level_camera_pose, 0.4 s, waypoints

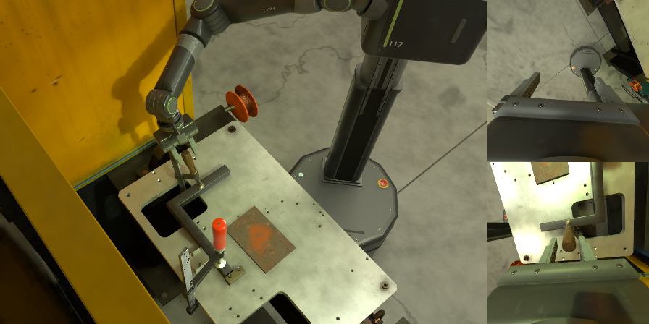R -118 1257 802, 27 95 -15, -82 14 -56, 42. L 792 859 751, 0 100 0, -99 0 11, 110. Camera 1421, 3 85 53, 100 -4 0
R471814450527595485418514444042 L698715438500600500401500511110

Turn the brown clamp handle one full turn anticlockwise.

R471814450526595485419514444002
